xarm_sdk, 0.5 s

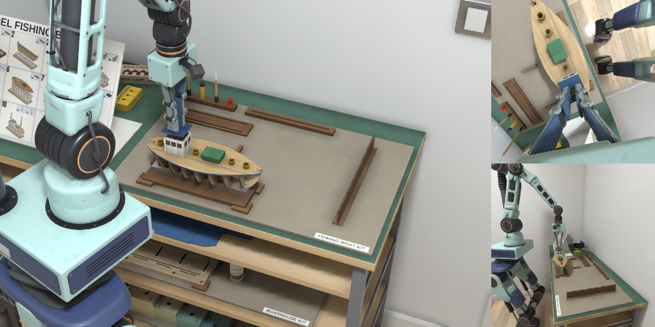R 356 74 982, 0 0 -100, -99 -13 0, 10. Camera -630 -931 2017, 60 49 -64, 64 -77 0
arm.set_servo_cartesian([355.9, 74.0, 981.6, -179.9, 0.2, -82.7])
arm.set_gripper_position(64)

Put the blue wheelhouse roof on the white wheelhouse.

arm.set_servo_cartesian([357.1, 73.9, 972.2, -179.6, -0.4, -83.2])
arm.set_gripper_position(0)
